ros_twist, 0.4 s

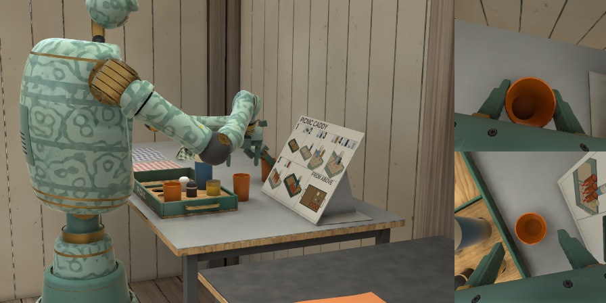R 518 -8 135, 8 34 -94, 97 -24 0, 80. L 735 221 65, 67 -3 -74, -5 -100 0, 59. Base. Camera -281 -1869 556, 37 91 -19, 93 -37 0

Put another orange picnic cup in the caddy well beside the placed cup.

right_twist: {linear: {x: 0.000, y: 0.000, z: 0.000}, angular: {x: 0.00, y: 0.00, z: 0.00}}
right_gripper: {position: 0.080}
left_twist: {linear: {x: 0.001, y: 0.000, z: 0.000}, angular: {x: 0.00, y: 0.01, z: 0.00}}
left_gripper: {position: 0.056}
cmd_vel: {linear: {x: 0.000, y: 0.000}, angular: {z: 0.000}}
